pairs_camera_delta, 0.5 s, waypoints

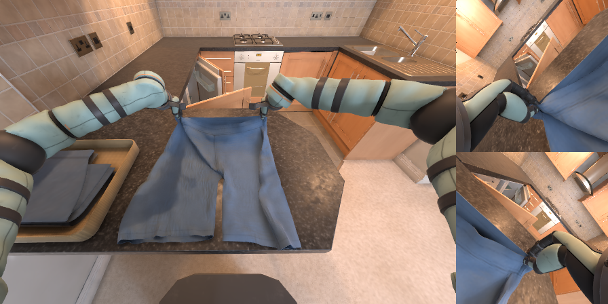R 140 -138 604, 1 59 81, 4 -81 59, 0, tips 16 39 102, 19 47 106, 6 43 104. L -195 -138 603, 0 59 80, 0 80 -59, 0, tips 11 -40 101, 19 -47 105, 3 -46 104. Base. Head 0 39. Camera 1363, 0 -69 -73

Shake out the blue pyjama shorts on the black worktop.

R: position x=-3 y=+6 z=+54 rotation rx=-1.4 ry=-1.9 rz=-2.1 thumb thumb_x=+2 thumb_y=+29 thumb_z=-19 index index_x=-3 index_y=-25 index_z=-14 middle middle_x=-2 middle_y=-9 middle_z=-5 | L: position x=-2 y=+8 z=+53 rotation rx=-1.3 ry=-0.4 rz=-0.5 thumb thumb_x=+6 thumb_y=-26 thumb_z=-17 index index_x=-3 index_y=+24 index_z=-13 middle middle_x=+0 middle_y=+9 middle_z=-4
